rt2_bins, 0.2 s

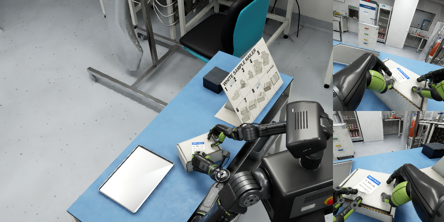R 497 182 93, 5 64 -77, 99 6 11, 16, tips 16 25 124, 15 69 125, 7 43 74, -10 40 66, -21 39 59. L 445 254 94, 80 -23 -55, -43 -86 -27, 2, tips 15 -34 124, 16 -57 125, 7 -43 74, -10 -40 66, -21 -39 60. Base. Camera -613 558 1593, 67 -11 -73, -27 -96 -11

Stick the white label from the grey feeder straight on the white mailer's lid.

0 128 128 128 128 128 128 191 128 128 128 128 128 128 128 128 128 128 128 128 128 128 128 129 128 129 148 126 110 248 128 128 128 128 128 128 128 128 128 128 128 128 128 128 128 128 128 128
